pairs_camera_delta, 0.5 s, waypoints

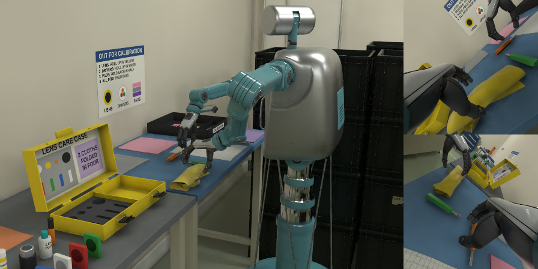R -58 42 2037, 0 97 26, -55 21 -81, 44, tips 15 18 124, 21 76 125, 4 76 125. L -23 118 1800, -31 87 37, 86 43 -27, 69, tips 15 -5 124, 21 -89 125, 4 -89 125. Base. Camera 1462, 1 -97 -26

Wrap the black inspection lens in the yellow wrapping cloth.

R: grip=+1 thumb thumb_x=+0 thumb_y=+0 thumb_z=+0 index index_x=+0 index_y=+0 index_z=+0 middle middle_x=+0 middle_y=-1 middle_z=+0 | L: position x=-15 y=-9 z=+5 rotation rx=-13.6 ry=+8.2 rz=-30.4 grip=+9 thumb thumb_x=+1 thumb_y=+4 thumb_z=+0 index index_x=+0 index_y=-4 index_z=+0 middle middle_x=+0 middle_y=-4 middle_z=+0 | base forward=+0 left=+0 turn_left=+0.0
